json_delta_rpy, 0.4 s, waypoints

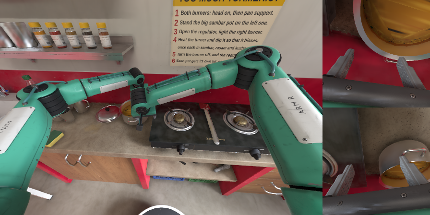R 565 77 935, 44 1 -90, -11 99 -4, 84. L 782 128 924, 39 1 -92, -4 100 0, 79. Base. Head -1 40. Camera 141 -1 1365, 76 -1 -65, -2 -100 0

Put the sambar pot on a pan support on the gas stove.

{"right": {"position": {"x": 4.4, "y": 77.6, "z": -1.8}, "rotation": {"roll": 1.8, "pitch": -3.9, "yaw": -3.8}}, "left": {"position": {"x": 21.8, "y": 38.0, "z": -5.7}, "rotation": {"roll": -0.1, "pitch": -0.1, "yaw": -0.1}, "grip": 0.80}, "base": {"forward": -0.1, "left": 0.2, "turn_left": 0.0}, "head": {"pan": 0.6, "tilt": 0.0}}
